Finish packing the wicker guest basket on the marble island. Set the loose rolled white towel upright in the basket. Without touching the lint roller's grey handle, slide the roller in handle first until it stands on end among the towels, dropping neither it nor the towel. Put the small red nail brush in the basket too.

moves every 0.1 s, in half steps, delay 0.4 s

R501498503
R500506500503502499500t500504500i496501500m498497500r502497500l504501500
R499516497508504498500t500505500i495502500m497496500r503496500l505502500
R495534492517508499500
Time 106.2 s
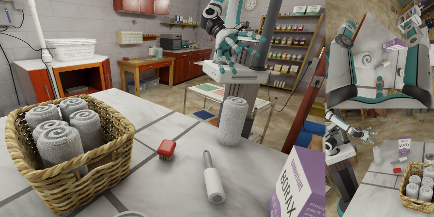C526 R581520417546558432414509450158t500410647i585472647m553573647r447573647l415472647e604428527

R494552487527514497500t500503500i496501500m498497500r502497500l504501500
R492570482534520497500t500503500i497501500m498497500r502497500l503501500
R493584477539526497500t500500501i499500500m499499500r501499500l501500500
R493582477539526497500t500508502i487504503m492489503r508489503l513504503
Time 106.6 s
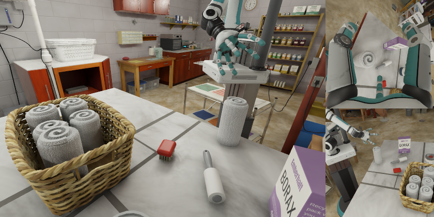C526 R581523416545560434413513453155t500414647i581474647m550569647r450569647l419474647e603427526

R492572482533524499500t500500499i500500499m500499500r500499500l500500499
R494554487525520501500t500502500i496502501m497496501r503496501l504502501
R498536492517514503500t500509501i486505501m491488501r509488501l514505501
R499518497508508502500t500499500i504499499m502503499r498503499l496499499
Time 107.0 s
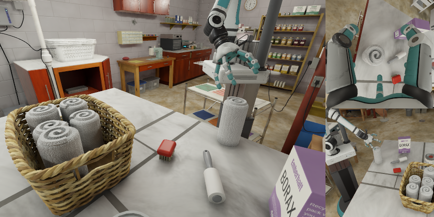C526 R579540412536576446407525473149t500417647i578475647m548566647r452566647l422475647e597428516

Rt500497499m504506498r496506498
R501498503500500500500
R501498503
hold
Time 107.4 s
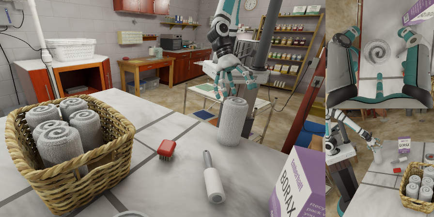C526 R578551409530585456405528490129t500424648i567478649m541557649r459557649l433478649e592430505

hold
hold
R500496504
hold
R500498504
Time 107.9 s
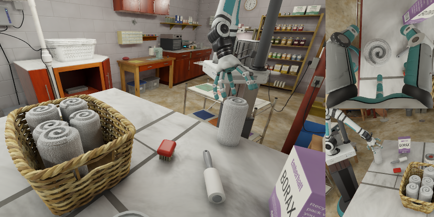C526 R578552409529585456404528490147t500418647i578475647m548566647r452566647l422475647e592430504

hold
hold
R502512501t500503500i498500500m499498500r501498500l502500500
R503526499t500507500i495501500m497496500r503496500l505501500
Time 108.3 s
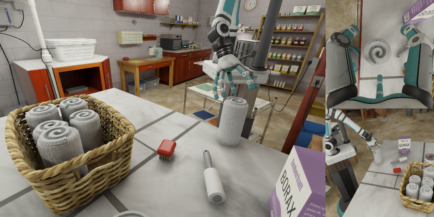C526 R577551409529585456404528490147t500418647i578475647m548566647r452566647l422475647e592430505

R503538499t500510500i492502500m495493500r505493500l508502500
R503544499t500510500i490503500m494492500r506492500l510503500
R503546499t500508500i490504500m493491500r507491500l510504500
R503546499t500505500i489504500m493491500r507491500l511504500
R504544498t500504500i489504500m493490500r507490500l511504500
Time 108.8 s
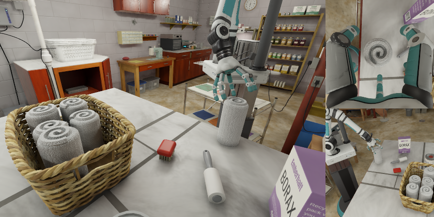C526 R578554409529585456404528490142t500421647i576475647m546564647r454564647l424475647e591430502

R504544498t500505500i489503500m493490500r507490500l511503500
R503538499t500507500i489503500m493490500r507490500l511503500
R503530499t500508500i489504500m493490500r507490500l511504500
R503516502t500508500i489504500m493490500r507490500l511504500
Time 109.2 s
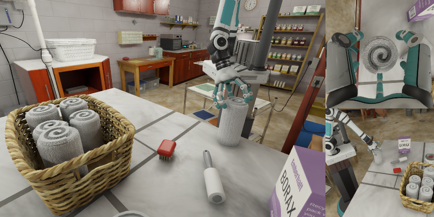C526 R578565408529585456405528490118t500432647i564479647m539554647r461554647l436479647e587433494

Rt500509500i489504500m493490500r507490500l511504500
Rt500510500i488504500m493491500r506491500l512504500
Rt500511500i488504500m496495500r503495500l505502500
Rt500512499i500500499m496495499r503495499l506502499
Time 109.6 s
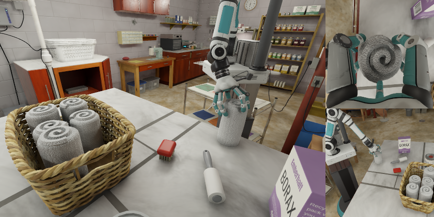C526 R579573407529585456405528490096t500439647i553482647m531543647r469543647l448483647e585436487

Rt500513499l506503499
Rt500504499i491503498m494493498r505493498l509503498
Rt500506498i481506496m491488496r509487496l515505496
Rt500510497i476508494m487483494r512483494l519507494
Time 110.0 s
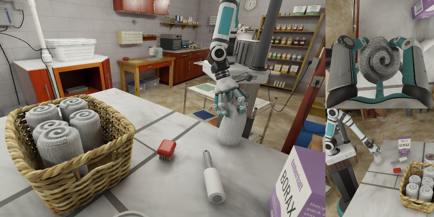C526 R579574407529585456404528490079t500448647i545485648m527536647r474537647l456485648e584437487

hold
Rt500510497i484506495m491487495r509487495l515506495
Rt500509498i486505497m492489496r509487496l514505496
Rt500509498i487505497l514505496
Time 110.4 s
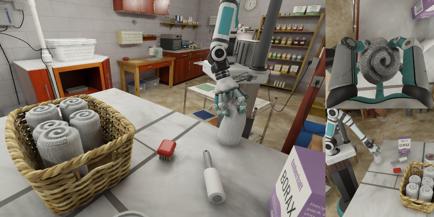C526 R579574407529585456404528490071t500453647i543486647m525533647r476534647l460486647e584437487

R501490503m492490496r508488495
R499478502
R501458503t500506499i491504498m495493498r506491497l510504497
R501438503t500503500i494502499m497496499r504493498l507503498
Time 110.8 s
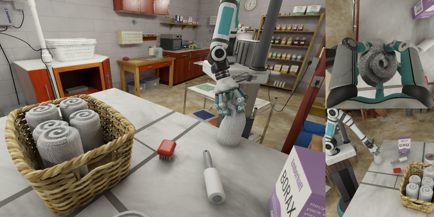C526 R579574407529585456404528490056t500459645i533489645m519526645r480528646l467488645e584437487

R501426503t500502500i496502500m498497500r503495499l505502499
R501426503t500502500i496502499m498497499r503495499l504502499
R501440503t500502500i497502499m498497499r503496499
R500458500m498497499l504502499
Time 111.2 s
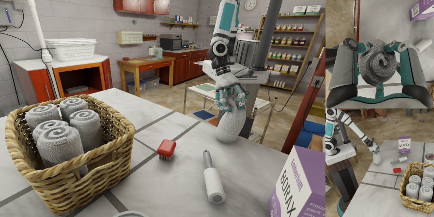C526 R579568407529585456404528490055t500460646i533489646m519526646r480528646l467489646e586435491

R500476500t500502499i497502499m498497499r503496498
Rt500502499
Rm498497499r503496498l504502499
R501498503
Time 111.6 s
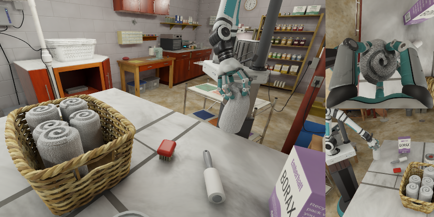C526 R579554407529585456404528490060t500458647i536488647m521529647r479530648l464488647e591430502

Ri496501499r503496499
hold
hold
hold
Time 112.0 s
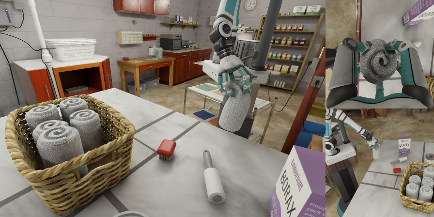C526 R579552407529585456404528490062t500457647i537488647m521530647r478531647l463488647e592430503

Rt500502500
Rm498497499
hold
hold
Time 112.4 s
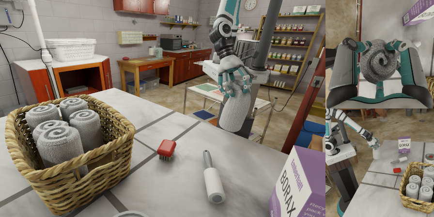C526 R579552407529585456404528490063t500457647i537487647m521530647r478531648l463488648e592430503

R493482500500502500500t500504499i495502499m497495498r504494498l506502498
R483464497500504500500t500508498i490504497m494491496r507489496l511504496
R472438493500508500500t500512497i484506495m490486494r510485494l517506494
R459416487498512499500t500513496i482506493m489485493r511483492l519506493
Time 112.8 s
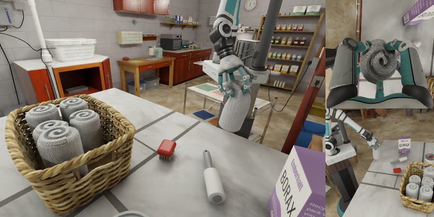C526 R579552407529585456404528490063t500456647i537487647m522530647r478531648l463488648e592430503

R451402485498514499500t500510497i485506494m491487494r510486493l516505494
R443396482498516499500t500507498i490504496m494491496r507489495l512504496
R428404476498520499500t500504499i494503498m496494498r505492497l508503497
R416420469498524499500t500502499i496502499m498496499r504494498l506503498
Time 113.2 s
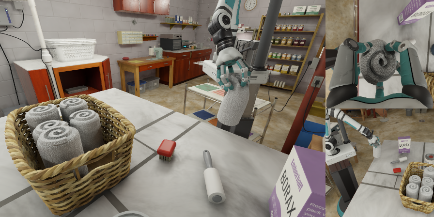C526 R574542405527585455404528495055t500460646i533489646m519526646r480528647l467489646e593429507

R402446465498528499500t500502500i497502500m498497500r503495499l505502499
R391468461497530501500t500502500i497502500m498497499r503496499l505502499
R386486461496532500500t500502500m498497499l505502499
R386496461496534500500r503495498l505502498
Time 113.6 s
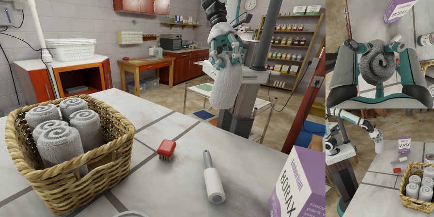C526 R560521400521584450405529508053t500461646i532489646m518526646r480527646l468489646e595428512

R386498461497534501500i496502498r503495498l505502498
R386498461496534502500t500502499m498497498r503496498l505502498
R386498458495534501500i496502499m498497499l505502499
R387498459495532501500
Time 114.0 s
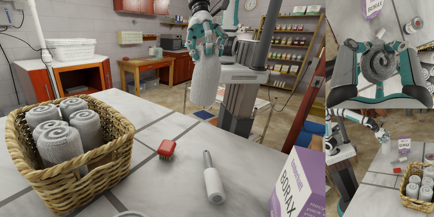C526 R535515390510583445409530529059t500458647i535488647m520528647r479529648l465488648e588430504

R387498459496532502500t500505499i493503499m496494498r505493498l508503498
R387498459496534502500t500508498i489504496m493490496r507489496l512505496
R388498457496534502500i488504496
R390496458495534504500t500506499i491503497m494492497r506491497l510504497
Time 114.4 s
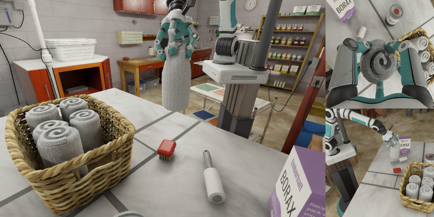C526 R508515380496582443420532551061t500458647i536488647m521529647r479530648l464488648e576436494

R395496461495532504500t500503499i494502498m496495498r504493497l507503497
R401498462495530504500t500502499i496502499m498496498r503495498l505502498
R414512465496526502500t500502499
R428530469499520502500i496502500m498497499r503495499l505502499
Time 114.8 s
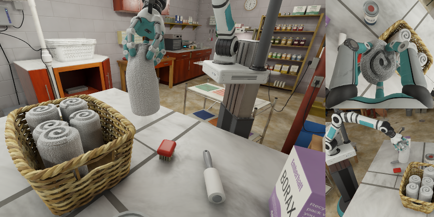C526 R482515371481581444435532569056t500460646i534489646m519527647r480529647l466489647e564446482

R446550477501516503500t500504499i494502498m496495498r504494498l507503498
R471570485502508501500t500505499i492503498m495493498r506492497l509503498
R491582492501502498500r506492497l509503497
R498584496501500498500i493503498r505492497
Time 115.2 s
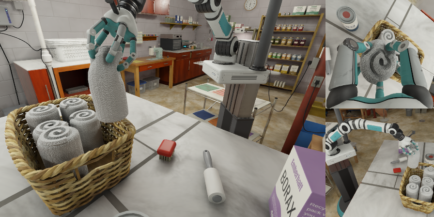C526 R460517362469580448450533580059t500459647i535488647m520528647r479529647l465488647e552463471

R499584497503500499500t500503499i494502498m497495498r504494498l506503498
R498580496503500499500i495502498m497496498l505502498
R496576495t500502500i496502499m498496499
R496572495501500498500m498496499r503495499l505502499
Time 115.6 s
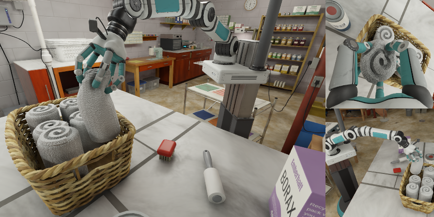C526 R454534359467581451455532584058t500459647i534488647m520528647r479529648l466488647e545479464

R498564496r503495498
R498554499
R502542501
R502536504m497496498l506502498
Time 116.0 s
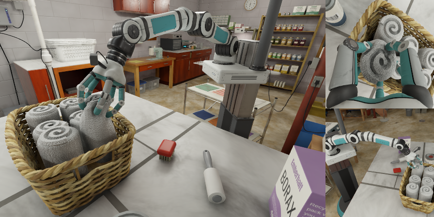C526 R452552357468582453455530584059t500458647i535488647m520528647r479529648l465488647e543489461

R502530504t500503499r503495498
R502528504i496502498l505502498
R503520502
Ri496502499m498496499
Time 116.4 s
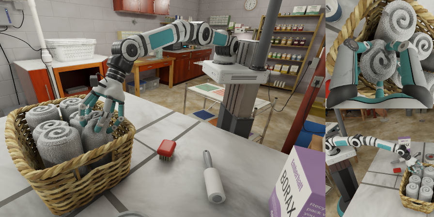C526 R451565356468583453455530584060t500458647i536488647m521529648r479530648l464488648e541499460

R506502506t500504499i493503498m496494498r504494498l507503498
Rt500506498i491503497m495493497r506492497l510504497
Rm494492497
Rr505492497
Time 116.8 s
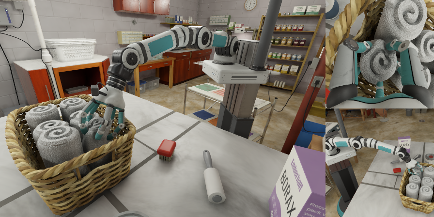C526 R451570356468583453455530584060t500458647i536488647m521529647r479530648l464488647e541503459

Rt500505499i492503498
Rt500499500i498501500m500500499r500498499l501501499
Rt500489501i512497501m508512501r492510500l488497500
Rt500482500i521494500m515520500r486519500l478493500
R502498504t500483500i521494499m514519499r486519499l479494499
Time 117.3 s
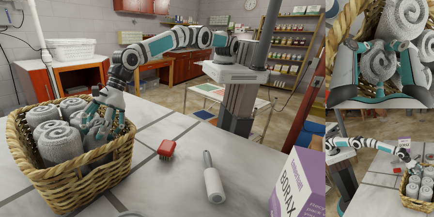C526 R451570356468583453455530584057t500459646i535488646m520527647r480529647l466488647e541503459

Ri515495498r487517498l484495499
Rt500496499i507498499r490512497l493498499
R504494505t500499500i502499500m501502500
Rr495505499
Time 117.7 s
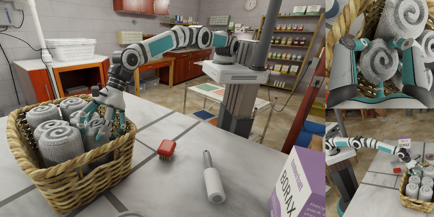C526 R451571356468583453455530584086t500446647i548484647m529540648r472540648l452484647e541503459

hold
Rr498500500
Rr500498500
R502496504r501497501
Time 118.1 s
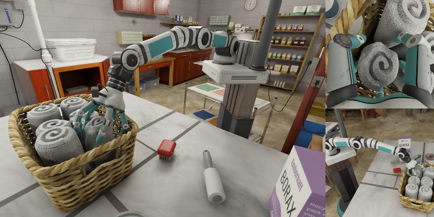C526 R451571356468583453455530584109t500439647i558481646m536549647r462553645l442481646e541503459

Rr503496501
Rr504496501
hold
hold
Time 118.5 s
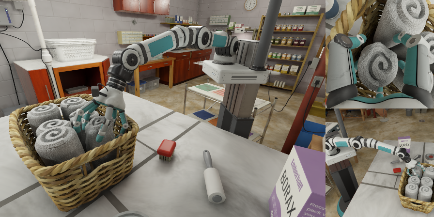C526 R451570356468582453455530584110t500439647i558481647m535549647r460554645l442481646e541503459

R504484505
R504466505
R508444507499500502500
R508430510
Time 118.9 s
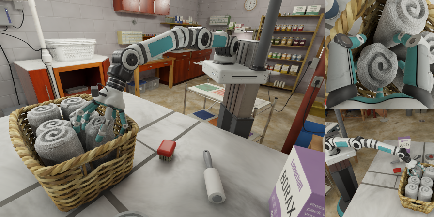C526 R451570356468582453455530584106t500439647i558481647m535549647r463550646l442481646e541504459

R511418509499500502500
R514416508497500501500l501500500
R528414503500496500500
R546416497504494498500
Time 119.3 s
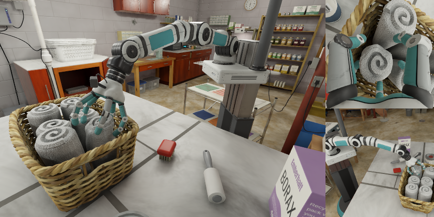C526 R451562356467582453455531584106t500439647i558481647m535549647r464550647l442481646e541499460

R562426490508492495500
R565442488508490495500
R552458491506492497500
R536472498505494496500
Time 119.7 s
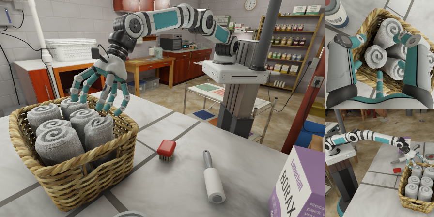C526 R455544356468582452454531583106t500439647i558481647m535549647r464550647l442481646e544486462

R518484501
hold
hold
hold
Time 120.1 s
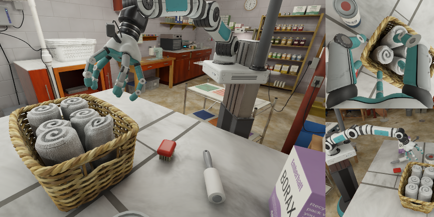C526 R467533353473585455450528582106t500439647i558481647m535549647r464550647l442481646e549479461

hold
hold
R506496506
hold
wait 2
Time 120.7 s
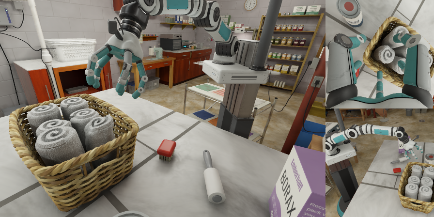C526 R468532353475586455449528582106t500439647i558481647m535549647r464550647l442481646e550479461

hold
Rt500497501i507498501m502503501r498503501l493498501
Rt500488502i520494499m508510502r493510502l480494500
Rt500481502i538488494m513518501r489516502l462488494
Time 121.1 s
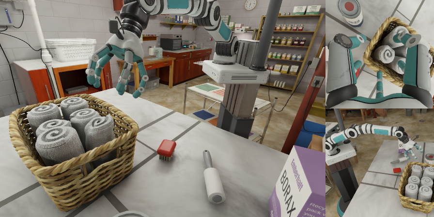C526 R469531353475586455449528582106t500439647i558481647m535549647r464550647l442481646e550478461

Rt500478499i545486484m514520499r488517500l455485484
Ri530490488m510514498r490514498l470490488
Rt500488498i515495490l483495490
Rt500494499i509497493l492497493
Rt500498499l494498495
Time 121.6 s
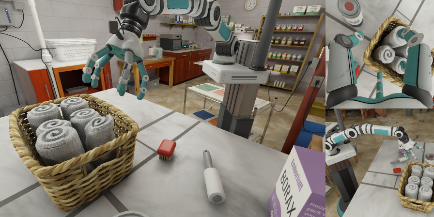C526 R469532353475586455449528582129t500427649i577475647m542558649r457559649l424475647e550478461

R507498504502500501500t500503500m500499500r500499500
R517504503503496502500t500506500m498497500r503496500
R531514499504490500500t500509500m496494500r505493500
R552528494509482501500t500510500m494492500r506492500
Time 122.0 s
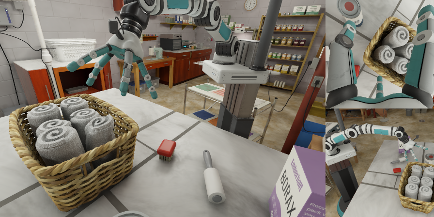C526 R469532353475586455449528582158t500409647i608465633m552572647r448572647l392465633e550478461

R573540490512474503500t500510500m494492500r506492500
R590552489515468502500t500508500m494492500r506492500
R601560486518464501500t500506499m494492499r506492499
R605564483520462502500t500505499m494492499r506491499
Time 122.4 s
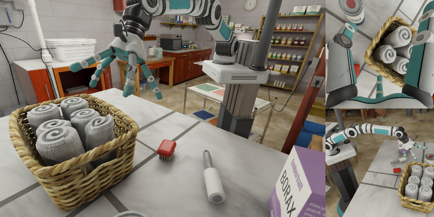C526 R472534353476587456446526580153t500415647i612464630m550569647r451568647l387463629e551477461

R607564484520460502500t500505500m494492500r506491500
R606564486518460501500t500507500m494492500r507491500
R606562486517460503500t500508500m494492500r504496500
R607564484517460503500t500508500m497496500r503496500
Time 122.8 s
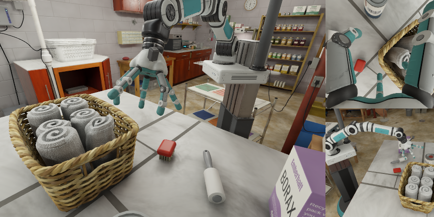C526 R491545350484591462428516568129t500427647i612464630m543559647r458558647l387463629e557474458

R607564484518460501500t500508500m498496500r502497500
R602566484516462500500t500498500m499498500r501498500
R594568486516464500500t500501500i499500501m496495500r504495500l502501502
R573574490516472500500t500502500i501500499m499499500r501499500l500501500
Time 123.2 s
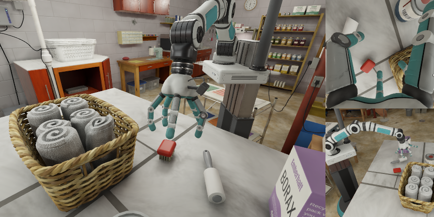C526 R514560346492596471410506544108t500435646i612464630m536549647r465548646l387463629e565476453

R551578493513482501500t500505500l500501500
R527566497509490501500t500502500m500500499r499500500l499500499
R510544503505496499500t500503500m501501500r499501500
R502520504t500502500i502499498
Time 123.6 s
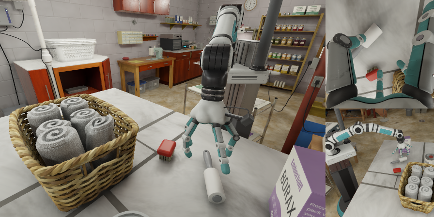C526 R537576342498599483401501516100t500438646i612464630m533545647r467546646l387463629e572485445

hold
R502498504
hold
hold
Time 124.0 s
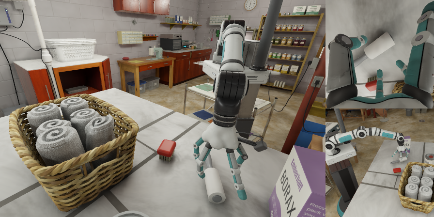C526 R544590341499600491400500507096t500442646i611464631m532544646r467544646l387464629e574498440

hold
hold
R500498504
hold
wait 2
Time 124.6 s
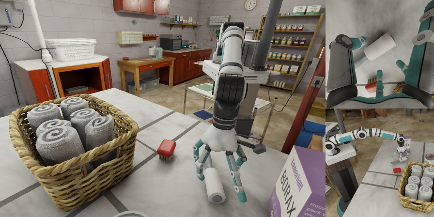C526 R544592341499600491400500507096t500444646i613463629m533545647r467545646l387464629e574499440

R502508504t500503500m498498500r502498500
R502520504t500505500m497496500r503496500
R501530503t500505500
R501532503t500505500m497496500r503496500
R501536505500502500500t500505500m497496500r503496500
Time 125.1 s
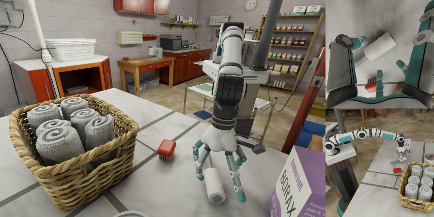C526 R543592341499600491400500507096t500444646i613463629m533545647r467545646l387464629e574499440

R501534503t500505500m497496500r503496500
R501530503t500505500m497496500r503496500
R502524504t500505500m497496500r503496500
R501512505t500505500m497496500r503496500
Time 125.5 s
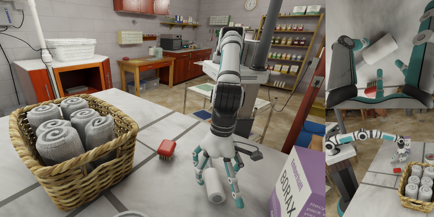C526 R543598341500600492400500507086t500449647i613463629m530542647r470542646l387464629e574504439

Rt500505500m497496500r503496500
Rt500505500m497496500r503496500
Rt500505500m497496500r503496500
Rt500505500m497496500r503496500
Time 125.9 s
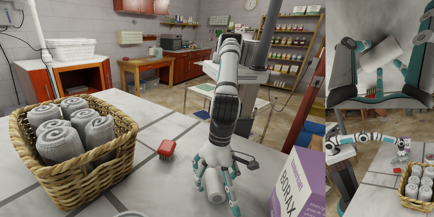C526 R543605341500600492400500508075t500455647i613463629m527537647r473537647l387464629e574510439

Rt500505500m497496500r503496500
Rt500505500m497496500r503496500
Rt500505500m497496500r503496500
Rt500499500m497496500r503496500
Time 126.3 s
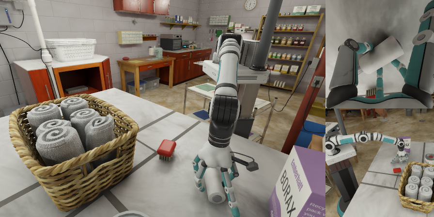C526 R543606341499600491400500508063t500461647i613463629m524533647r476532647l387464629e573510439

Rt500503499i499500501m498497499r501498499l501500501
Rt500509496i497501503m496494497r504495497l504501504
Rt500515494i494502506m494492496r506492496l506501505
Rt500515494i492503507m494491496r506491496l506502505
